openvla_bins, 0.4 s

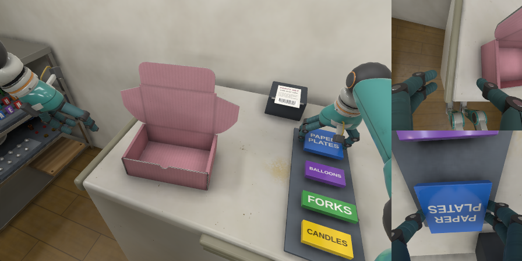R 368 27 642, 8 55 83, -93 -25 26, 94, tips 0 -59 145, 12 53 147, -12 53 147. L -294 -11 561, 31 52 80, 93 3 -37, 66, tips 0 42 146, 12 -41 147, -12 -41 146. Base. Camera 1269, 0 -74 -68

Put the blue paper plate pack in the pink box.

127 116 113 128 128 128 160 128 128 128 128 128 128 128 128 128 128 128 128 128 128 128 134 128 128 128 128 128 128 128 128 128 128 128 128
